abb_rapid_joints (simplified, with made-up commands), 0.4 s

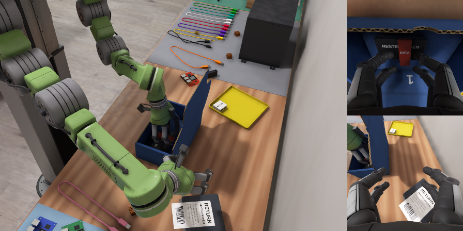R joints 19 50 29 11 93 -125 32, 676 -206 181, 8 76 -65, 100 -7 4, 78, tips 19 -47 146, 18 47 147, -18 47 147, -18 -47 147. L joints -30 -4 47 67 32 -119 -18, 518 -17 43, 26 1 -97, -5 100 0, 42, tips 18 26 146, 18 -32 146, -18 -27 147, -18 26 146. Torso joints 747. Base. Camera 827 -660 891, -29 63 -72, 90 44 3
T_ROB_R: MoveAbsJ [19.0,50.0,29.3,11.2,92.5,-124.8,32.2], v10, fine, tool0;
T_ROB_R: g_MoveTo 77.8;
T_ROB_R: Set_thumb [18.7,-47.1,146.4];
T_ROB_R: Set_index [18.4,46.7,146.9];
T_ROB_R: Set_middle [-18.4,46.7,146.8];
T_ROB_R: Set_ring [-18.4,-46.7,146.5];
T_ROB_L: MoveAbsJ [-30.3,-4.3,47.4,66.7,32.5,-119.4,-18.2], v10, fine, tool0;
T_ROB_L: g_MoveTo 41.8;
T_ROB_L: Set_thumb [18.3,25.9,146.4];
T_ROB_L: Set_index [18.4,-31.9,146.3];
T_ROB_L: Set_middle [-18.4,-26.5,146.5];
T_ROB_L: Set_ring [-18.4,26.3,146.5];
Set_torso [747.2];
Set_base [0.0,0.0,0.0];

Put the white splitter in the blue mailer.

T_ROB_R: MoveAbsJ [19.0,49.9,29.4,11.2,92.5,-124.8,32.2], v10, fine, tool0;
T_ROB_R: g_MoveTo 78.0;
T_ROB_R: Set_thumb [18.7,-47.2,146.4];
T_ROB_R: Set_index [18.4,47.0,146.9];
T_ROB_R: Set_middle [-18.4,46.5,146.9];
T_ROB_R: Set_ring [-18.4,-47.0,146.5];
T_ROB_L: MoveAbsJ [-28.3,-5.4,56.1,65.9,39.6,-130.9,-12.4], v150, fine, tool0;
T_ROB_L: g_MoveTo 51.8;
T_ROB_L: Set_thumb [18.3,32.9,146.4];
T_ROB_L: Set_index [18.4,-34.9,146.8];
T_ROB_L: Set_middle [-18.4,-32.5,146.5];
T_ROB_L: Set_ring [-18.4,32.3,146.5];
Set_base [0.0,0.1,0.0];
